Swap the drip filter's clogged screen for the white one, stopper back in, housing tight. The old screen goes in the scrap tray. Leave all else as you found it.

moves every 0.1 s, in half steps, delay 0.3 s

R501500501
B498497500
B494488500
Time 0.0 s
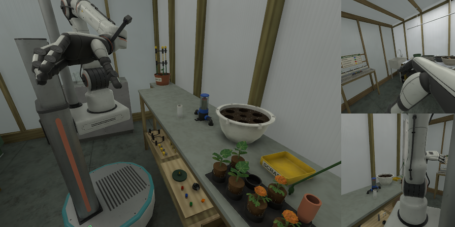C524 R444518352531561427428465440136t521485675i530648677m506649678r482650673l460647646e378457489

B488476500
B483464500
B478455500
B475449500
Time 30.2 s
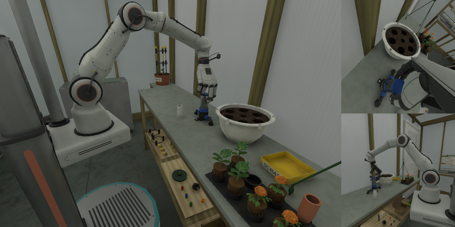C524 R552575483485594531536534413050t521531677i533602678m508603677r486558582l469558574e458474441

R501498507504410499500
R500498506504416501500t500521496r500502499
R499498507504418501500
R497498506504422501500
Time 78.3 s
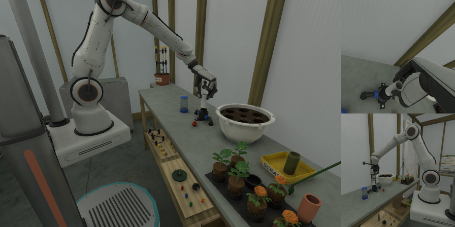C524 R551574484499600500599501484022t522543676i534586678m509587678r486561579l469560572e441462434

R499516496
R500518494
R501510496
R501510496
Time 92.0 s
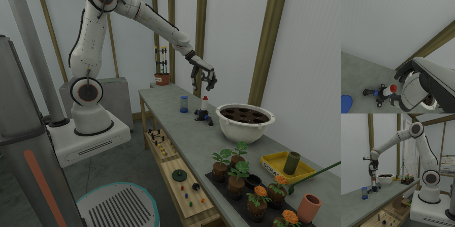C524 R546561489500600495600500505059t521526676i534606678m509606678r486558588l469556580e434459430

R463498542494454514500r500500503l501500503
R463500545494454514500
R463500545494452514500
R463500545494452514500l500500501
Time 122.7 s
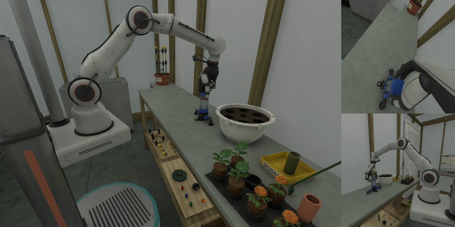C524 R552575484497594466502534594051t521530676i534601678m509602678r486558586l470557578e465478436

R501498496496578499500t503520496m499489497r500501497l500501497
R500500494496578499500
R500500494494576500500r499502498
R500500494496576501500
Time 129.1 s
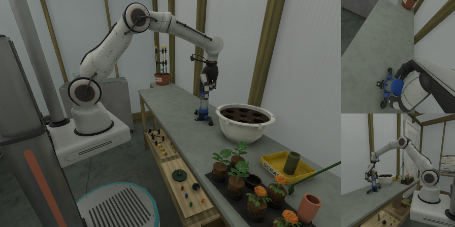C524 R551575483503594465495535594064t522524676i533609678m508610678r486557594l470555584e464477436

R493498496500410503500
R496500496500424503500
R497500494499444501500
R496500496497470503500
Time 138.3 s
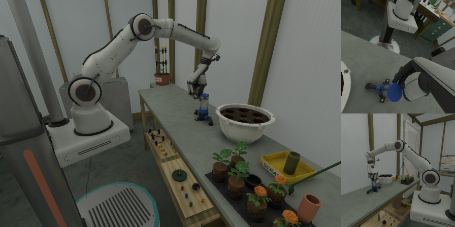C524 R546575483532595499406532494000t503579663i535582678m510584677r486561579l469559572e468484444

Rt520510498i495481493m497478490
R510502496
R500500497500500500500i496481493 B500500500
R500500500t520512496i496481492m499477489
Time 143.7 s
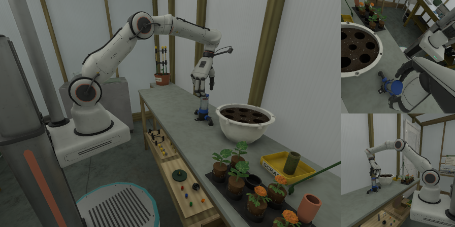C524 R554566481524594524432534435066t522522676i534611678m509606674r486557594l470556584e467482444

Rm501517514
Rm501521516
Rm501524517
R513546516
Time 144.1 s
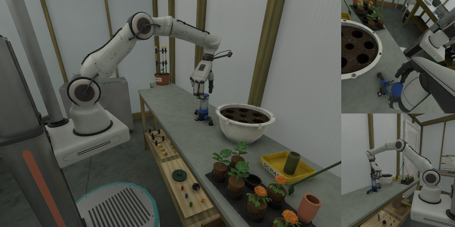C524 R552570479523595523432533435060t522522676i534611678m508596664r486557594l470556584e467483443

R511532514m501524517
R508516514m501524517
R506502514m501524516
R501498513
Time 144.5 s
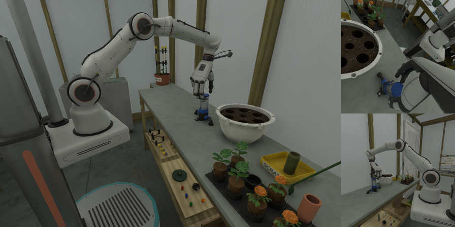C524 R552570479522595524432532435061t522522676i534611678m508597664r486557594l470556584e468483444

R494488511m500524509
R489474508m499505501
R484456504501500496500m499492497
R484466501m500488496
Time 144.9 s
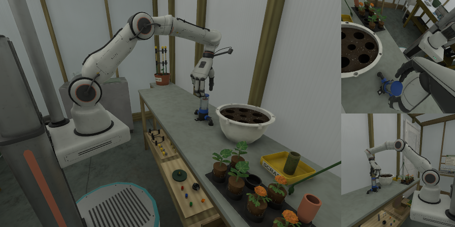C524 R553567481523595524432533434069t522522676i534611678m510615680r486557594l470556584e467483444

Rm500492497
R497496500
hold
hold
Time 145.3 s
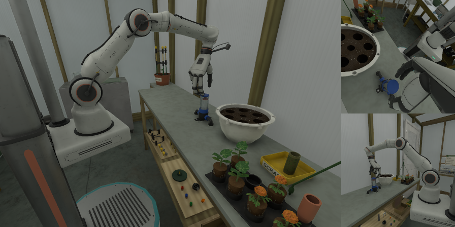C524 R551561483525594524433534435070t522522676i534611678m509615679r486557594l470556584e463479443

hold
hold
hold
R500500497
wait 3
R499520499t500499500
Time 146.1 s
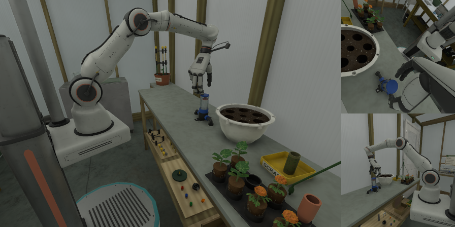C524 R550561483525594524433534435068t522522676i534611678m509612678r486557594l470556584e463479443

R500542500t500504500i500498500m500498500r500500499l500500499
R500552500t500501500i500499500r500501500l500499500
R499548499t500505500i500497500m500497500r500500499l500500499
R496542499t499499500i500500501m501500500r500500501l500500501
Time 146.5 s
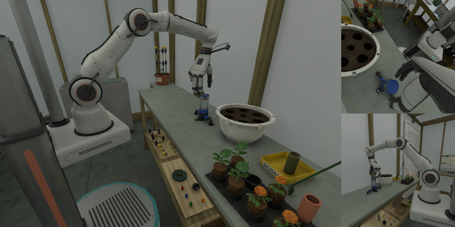C524 R551562482525594524433535435068t522522676i534611678m509612678r486557594l470556584e464479443

R497536497i500501500m500501500
R499520499i500501500
R499506499t500499500
hold
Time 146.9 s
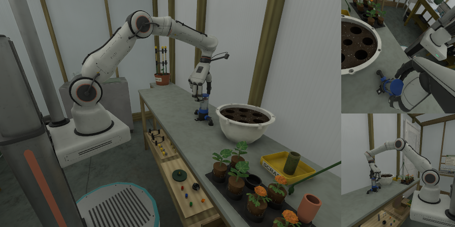C524 R551574483525594524433534435064t521524676i534609678m509609678r486557594l470556584e465481444

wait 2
Rt500503500i500497500m500497500
Rt500505500i500495500m500495500
Ri500495500m500495500
Rt500504500i500495500m500495500
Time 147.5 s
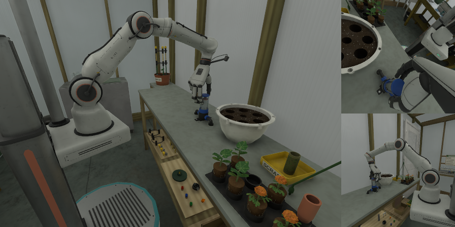C524 R551576483525594524433534435066t521523676i534610678m509610678r486557594l469556585e465482444

Rt500504500i500495500m500495500
Rt500499500i500495500m500495500
Rt500505499i500497499m500497499r500500499l501500499
Rt502521496i499490498m500491497r500501496l501500497
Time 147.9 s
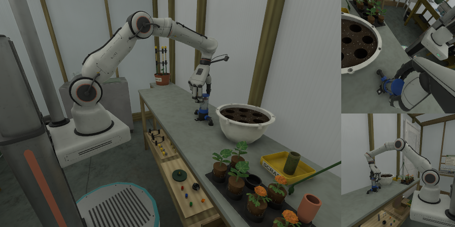C524 R551576483525594524433534435055t521528676i534604678m509604678r486557594l469556585e465482444

Rt503537491i498483496m500485495r500500496l501501496
Rt504540489i498481496m499482494r500500496l501501496
Rt503540488i497479495m499480493r500500496l501501496
R499498499500506500500m499479493r500500496
R497498500500512500500t504540488r500501496l500501497
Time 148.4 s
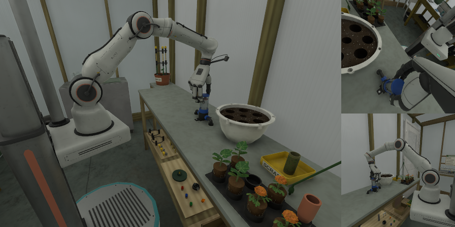C524 R551576483525594524433534434051t521530676i534602678m509602678r486557591l470556582e466482444

R496498499501516499500i498479495r499501496l500501497
R494498500501518499500
R496498501501520499500t507540488r499501496l500501497
R496498501503520500500
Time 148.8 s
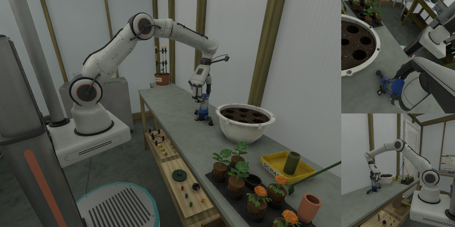C524 R551576483525594521429533438049t519531676i534601678m509602678r486558586l470557577e466483445

R494498503504520499500t511540488r500501497l500501497
R494498503504520499500
R494498503503516500500t514540488i496482495r500502498
R496498501503512500500
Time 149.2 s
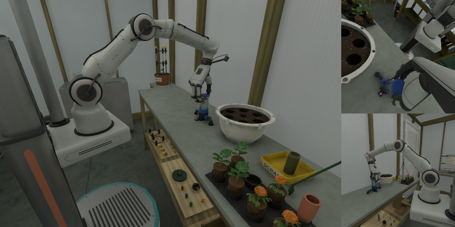C524 R551576482528594518422533447048t515531676i535599678m509603678r486558581l469559574e467484445

R496498501504512499500t516540488r499502499
R499498499500498500500
Rt518540488
hold
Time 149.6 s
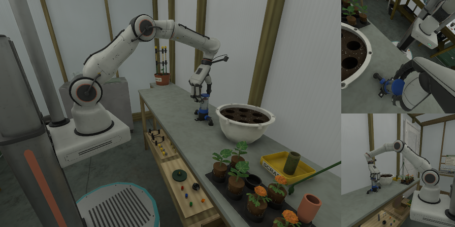C524 R551576482529595515418533453048t514531676i535599678m509602678r486560580l469559572e468484445

hold
Rt517540488i496481495
R497498497504502499500t511525495i497488497m500487496
R497498497504494499500t502504500i499498500m500498500
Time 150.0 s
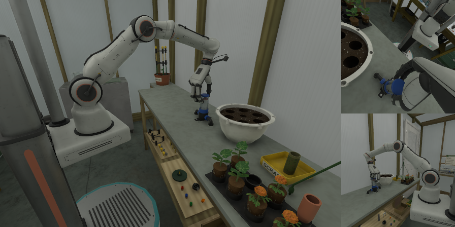C524 R551576483528595514419532450048t516532676i535599678m509602678r485561579l469559572e468485446

R497498497503488500500t500499500i500501500m500501500
R499498496503486500500t499499500i500501500m500502500
R500498497503488500500t499500499i500502500m500503500
R499498499501494499500t499500499i500503500m500503500
R499490499t501494500i500508500m500507500r500499502l501498503
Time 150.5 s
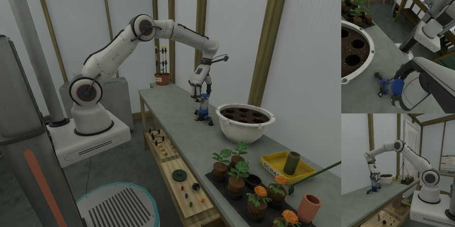C524 R551576482527595517422532446051t516529676i535600678m508603678r485561579l469559572e467484445

R499474499t503488500i499512500m500512500r500499505l500499505
R499454499500498500500t505483500i499516500m500515500r501496507l501496505
R494434497i499513500m500512500r500498508l501498507
R484426493500494500500t502494501m500506500r500500506l500500505
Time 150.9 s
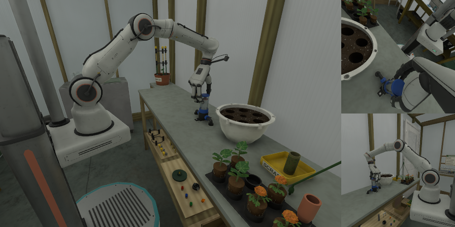C524 R551576482527595519426533442058t516526676i535605678m508607678r485560580l469559573e467483445

R470436484500484500500r500500506l500501504
R458452477500476500500r500500503l501500502
R452464475500474500500r500500503l501500502
R455474475499476501500r500500502l501500502
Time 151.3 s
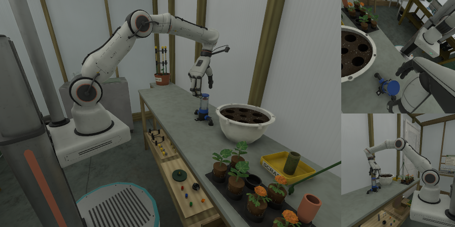C524 R550563482526594520427533440091t521510676i534621678m509622678r486557589l469556581e464480443

R466484480499482501500l501499502
R479492487499488501500
R489498494
hold
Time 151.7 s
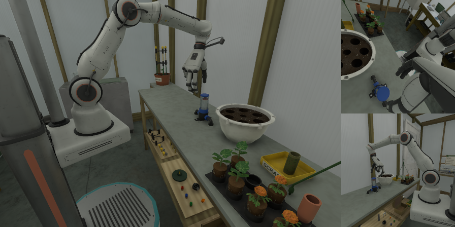C524 R540555477523594525440534428091t521510677i534622678m509623678r486558593l470556584e453469438

hold
hold
hold
hold
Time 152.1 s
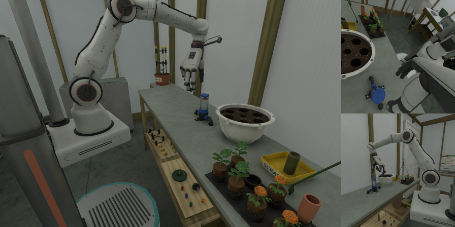C524 R537554476521594526443533424090t521510677i534622678m509623678r486557594l470555585e450467437

hold
hold
hold
hold
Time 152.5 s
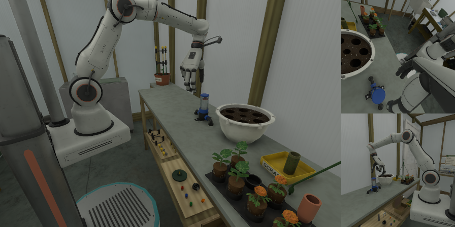C524 R537554476521595525443533424090t521510677i534622678m509623678r486557594l470555585e450468437

hold
hold
hold
hold
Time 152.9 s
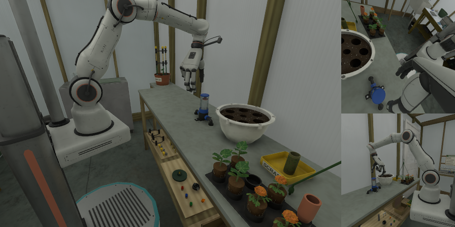C524 R537554476521595525443533424090t521510677i534622678m509623678r486557594l470555585e450468437

done
